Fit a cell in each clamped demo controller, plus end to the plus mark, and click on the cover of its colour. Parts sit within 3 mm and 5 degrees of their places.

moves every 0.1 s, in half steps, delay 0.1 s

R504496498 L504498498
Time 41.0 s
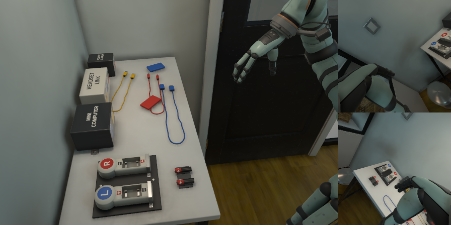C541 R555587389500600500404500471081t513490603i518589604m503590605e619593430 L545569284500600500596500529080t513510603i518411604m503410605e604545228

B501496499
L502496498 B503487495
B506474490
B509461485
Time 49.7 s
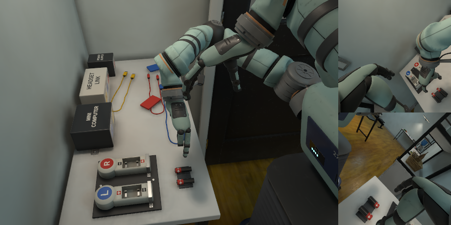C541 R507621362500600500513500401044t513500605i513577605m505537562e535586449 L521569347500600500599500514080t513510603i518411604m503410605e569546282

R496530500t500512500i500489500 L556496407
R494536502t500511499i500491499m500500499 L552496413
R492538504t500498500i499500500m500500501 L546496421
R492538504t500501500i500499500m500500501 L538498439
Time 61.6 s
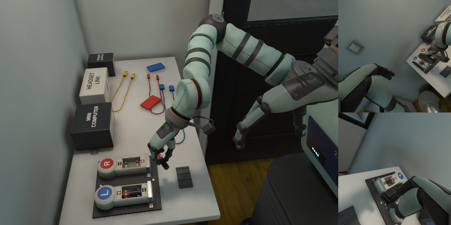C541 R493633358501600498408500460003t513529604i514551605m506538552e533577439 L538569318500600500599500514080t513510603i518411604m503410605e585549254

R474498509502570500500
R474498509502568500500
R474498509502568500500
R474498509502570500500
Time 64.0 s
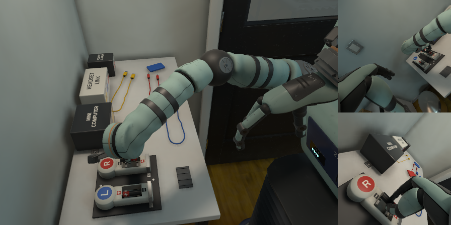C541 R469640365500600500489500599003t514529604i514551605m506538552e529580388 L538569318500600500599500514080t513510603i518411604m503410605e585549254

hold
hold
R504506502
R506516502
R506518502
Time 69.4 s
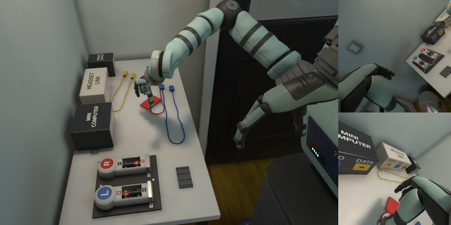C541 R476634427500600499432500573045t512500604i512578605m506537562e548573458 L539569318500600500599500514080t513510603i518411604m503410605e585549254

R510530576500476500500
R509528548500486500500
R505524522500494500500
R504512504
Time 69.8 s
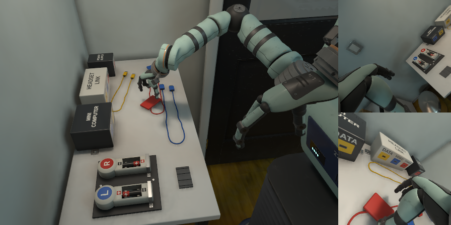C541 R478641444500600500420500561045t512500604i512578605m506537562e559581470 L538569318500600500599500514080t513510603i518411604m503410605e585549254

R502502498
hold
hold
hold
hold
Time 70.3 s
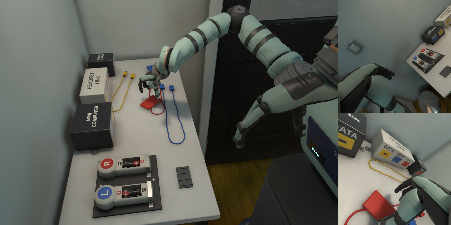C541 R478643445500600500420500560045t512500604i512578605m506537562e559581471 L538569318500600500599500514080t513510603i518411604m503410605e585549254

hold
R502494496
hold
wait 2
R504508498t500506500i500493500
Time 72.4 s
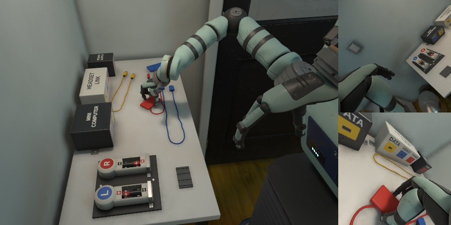C541 R478651444500600500420500560027t512511604i512564605m506537558e557583470 L538569318500600500599500514080t513510603i518411604m503410605e585549254

R502476498e498490494
R502460498
R502448498m500500498
R502452500
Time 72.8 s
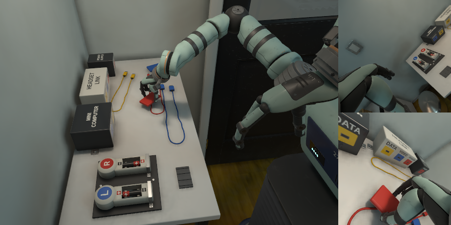C541 R478645444500600500420500560027t513511604i512564605m506537555e558581470 L538569318500600500599500514080t513510603i518411604m503410605e585549254

R502466500
R502482500m500501498
hold
hold
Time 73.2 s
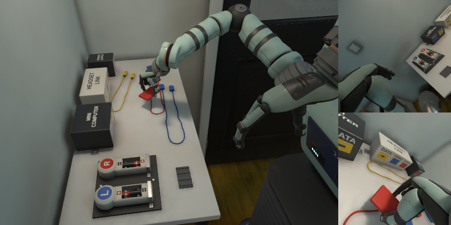C541 R478640445500600500420500560028t513511604i512564605m506537553e560580471 L538569318500600500599500514080t513510603i518411604m503410605e585549254

hold
R502478494502496500500
R502462484500488500500
R499466460500468500500
R496478434500446500500
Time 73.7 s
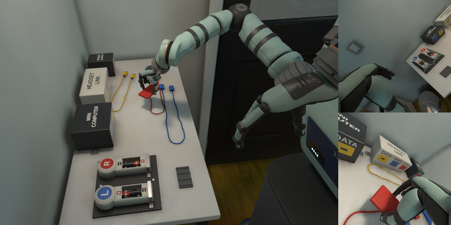C541 R478636443500600500418500557028t513511604i512564605m506538552e560580471 L538569318500600500599500514080t513510603i518411604m503410605e585549254

R492486422500436500500
R492490418500432500500
R492494418498430500500e480494486
R494496418498430500500
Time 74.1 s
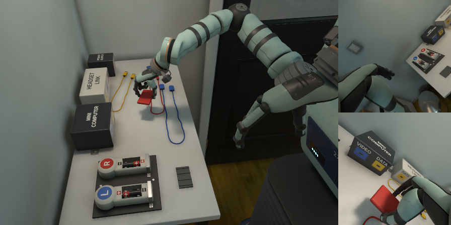C541 R476633428501600501401500515028t513511604i512564605m506538552e558580470 L538569318500600500599500514080t513510603i518411604m503410605e585549254

R494494418498432502500
R492496418498432500500
R492498418496432500500
R492498418496430500500
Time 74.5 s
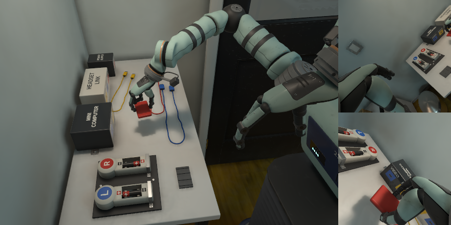C541 R475633410501600501407501464028t513511604i512564605m506538552e553579465 L538569318500600500599500514080t513510603i518411604m503410605e585549254

R492496418498430500500
R494496418496432498500
R494498418496432498500
R492500420498432498500e438532432
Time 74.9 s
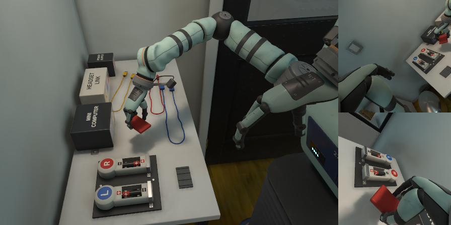C541 R473633392502600499437501422028t513511604i512564605m506538552e542583457 L538569318500600500599500514080t513510603i518411604m503410605e585549254

R492502418498432500500e436536420
R494504418498432502500e438554414
R496508426500438504500e448560415
R498512440500448506500e458554419
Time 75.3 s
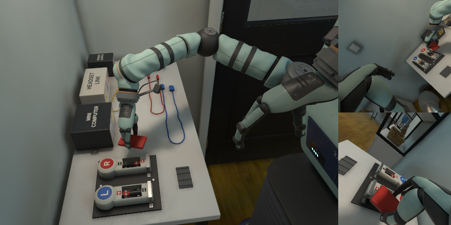C541 R470634374503600499484500401028t513511604i512564605m506538552e529591441 L538569318500600500599500514080t513510603i518411604m503410605e585549254

R499516460500466504500e475544441
R501518480500484504500e487530468
R502510492500494502500
hold
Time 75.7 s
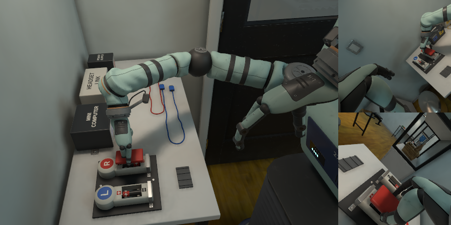C541 R469638364500600500512500401028t513511604i512564605m506538552e523600429 L538569318500600500599500514080t513510603i518411604m503410605e585549254

hold
hold
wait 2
R504496502
hold
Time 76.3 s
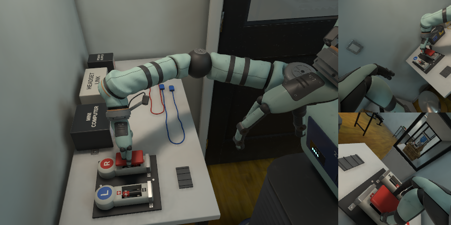C541 R469638364500600500513500401028t513511604i512564605m506538552e523601429 L538569318500600500599500514080t513510603i518411604m503410605e585549254

hold
hold
R504506500
R506514498500502500500t500512499
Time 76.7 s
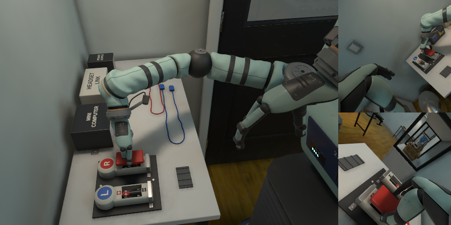C541 R470638364500600500513500401028t513511604i512564605m506538552e523600429 L538569318500600500599500514080t513510603i518411604m503410605e585549254

R504514498e498522498
R502512500e496526494
R504508500
R504506500
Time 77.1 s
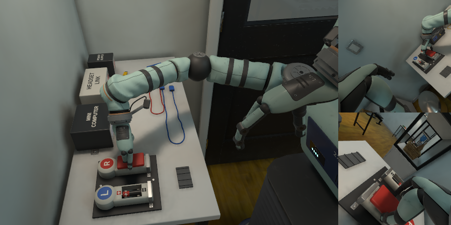C541 R470642364501600500512500401028t513510605i512564605m506538552e523604430 L538569318500600500599500514080t513510603i518411604m503410605e585549254

hold
hold
hold
R502500500t500509499i501492499
R502498500t500503500i500497500
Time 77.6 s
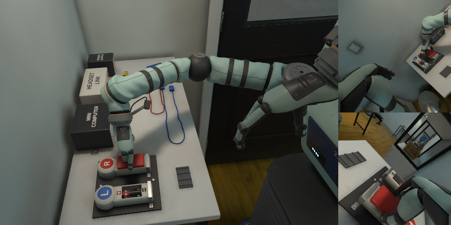C541 R470642364500600500512500401028t512510605i512564605m506538552e523605430 L538569318500600500599500514080t513510603i518411604m503410605e585549254

Rt500499500i500501500
R502498500t500499500i500501500
R502494500t500498500i500502500
R502486500t500498500i500502500
R504474500t500496500i500504500
R504466502t500498500i500504500m500499502
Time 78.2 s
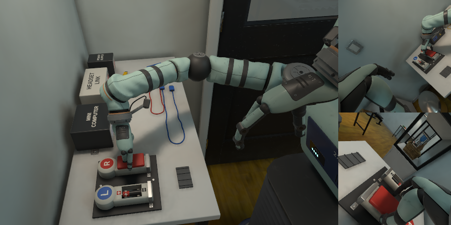C541 R470641364501600500512500401032t512507605i512567605m506538552e523604430 L538569318500600500599500514080t513510603i518411604m503410605e585549254

R502476502t501500500m500499505
hold
Rm500500505
Rt500501500m500500505
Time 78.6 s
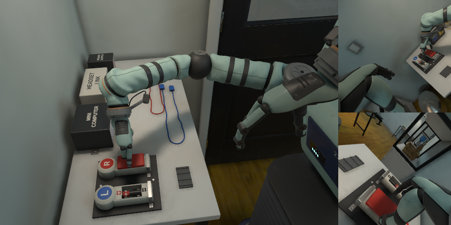C541 R470637365501600500512500401035t513506605i512570605m506537557e523602429 L538569318500600500599500514080t513510603i518411604m503410605e585549254

Rt500503500i501497500m500500505
R504498500t500508500i501491500
Rt500512500i500488500
R502500500t500511500i500490500
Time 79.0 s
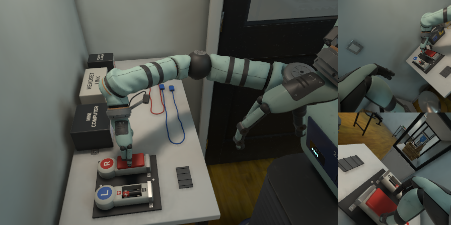C541 R470638365501600500512500401027t513511605i513565605m506537562e523602429 L538569318500600500599500514080t513510603i518411604m503410605e585549254

R502502500t500505500i500495500
R504502500t500503500i500498500
R504502500t500500499i500498500
R502504500t500505499i500494499m500500499
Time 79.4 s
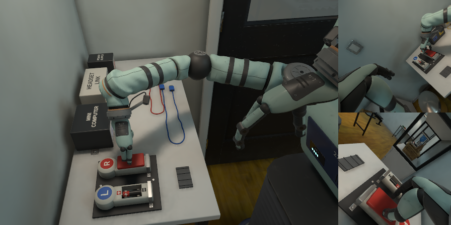C541 R470638365501600500512500401016t513519605i513558605m506537562e523603430 L538569318500600500599500514080t513510603i518411604m503410605e585549254

R502508500t500501500i500499500m499500500
R504512500t500504499i500497499m500500499
R504516500t500500501i500503500m500500501
R504522500i500503501
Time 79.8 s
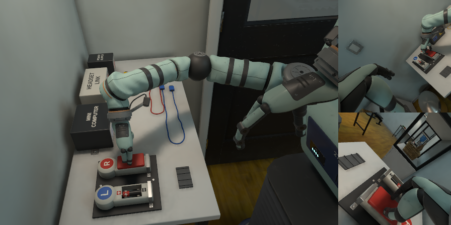C541 R470640365500600500512500401012t513521604i513555605m505537562e523604430 L539569318500600500599500514080t513510603i518411604m503410605e585549254

R502526500i500502501
R500526500t501504499i500497500m500500499
Rt502509498i501493498m500500497
Rt502508499i501495499
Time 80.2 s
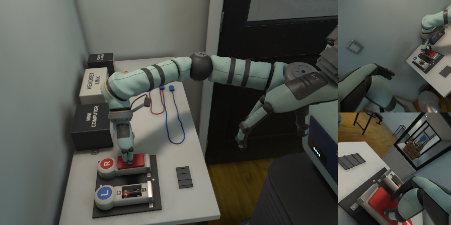C541 R470640365500600500512500401012t511520604i513554605m506537562e523604429 L539569318500600500599500514080t513510603i518411604m503410605e585549254

R500526502500500500500t502509499i501495499m500500497
Rt502510498i501496499m500500497
Rt502507499i500499500
R500522498t502505499i500501500m500500498
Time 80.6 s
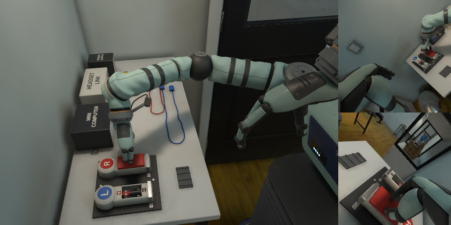C541 R470641365499600501511501401007t511523603i514549603m506537558e523604429 L539569318500600500599500514080t513510603i518411604m503410605e584549254

R500504498t501499501i499508502m499500500
R500484506498506498500t501487502i498520503m500499503
R503468540498524496500t501479501i499528502
R512458580498544496500t501480500i500522500m500499503
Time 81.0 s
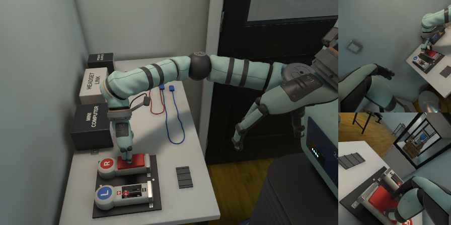C541 R469639366501600501507501400019t512517605i513561606m505536559e523604430 L538569318501600500599500514080t513510603i518411604m503410605e585549254

R517468606498554496500m500501503e551472603
R515480614498560496500e558474597
R509490612498562498500t500498500e562480588
R507494610500560500500e566482578
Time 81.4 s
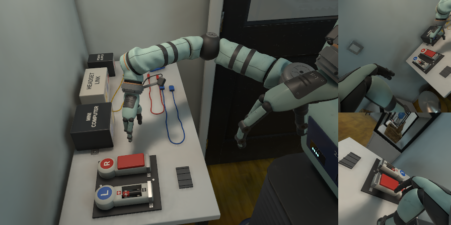C541 R472633390503600499466500406044t513501604i513578605m505537562e533597452 L539568318500600500599500514080t513510603i518411604m503410605e585549254

R509494610502560502500e568480568
R511494610502560502500e571480558
R513496612502560500500e563482546
R511498612502560500500e561482538
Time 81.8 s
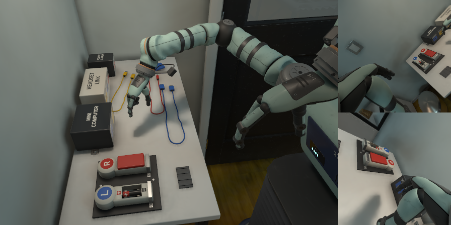C541 R473633414501600498427499431044t513500604i513578605m505537562e550593468 L538569318500600500599500514080t513510603i518411604m503410605e585549254

R511498610502560500500
R511498610502560500500
R509498610502562500500
R509496610504562500500
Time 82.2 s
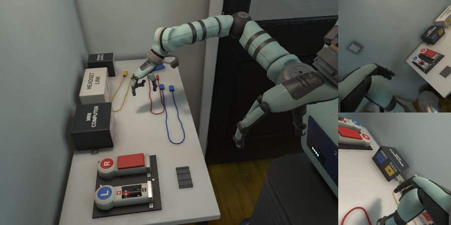C541 R475633439500600498404500471044t513500604i513578605m505537562e564589476 L538569318500600500599500514080t513510603i518411604m503410605e585549254

R511496610504562500500
R511498610502562500500
R511498610502560500500
R509500610502560498500
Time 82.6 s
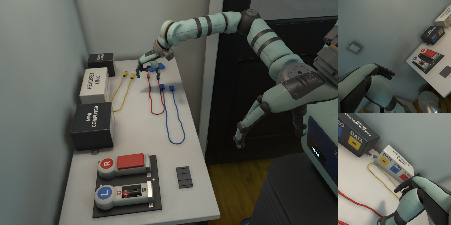C541 R477633464500600499402500518044t513500604i513578605m505537562e572588479 L538569318500600500599500514080t513510603i518411604m503410605e585549254

R509504610502562498500
R509510608502562500500
R509514608502560500500
R509518606502558500500
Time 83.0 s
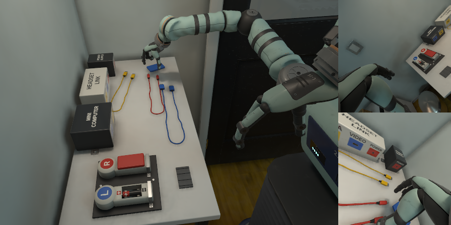C541 R479635489500600499420500560044t513500604i513578605m505537562e573588480 L538569318500600500599500514080t513510603i518411604m503410605e585549254

R510522598502554500500
R508522582502548500500
R507522554502532498500
R503520524502516498500
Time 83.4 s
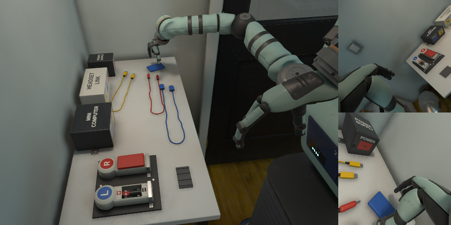C541 R480640509500600499448500586044t513500604i513578605m505537562e568591479 L538569318500600500599500514080t513510603i518411604m503410605e585549254

R502512506
hold
hold
hold
hold
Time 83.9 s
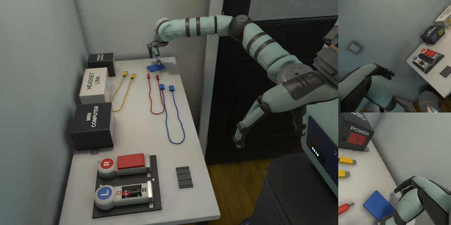C541 R481643511500600500452500588044t513500604i513578605m505537562e566592478 L538569318500600500599500514080t513510603i518411604m503410605e585549254

hold
R502496496
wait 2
R502496498
hold
R502498498t500503500i500497500
R502508500t500505500i500494500
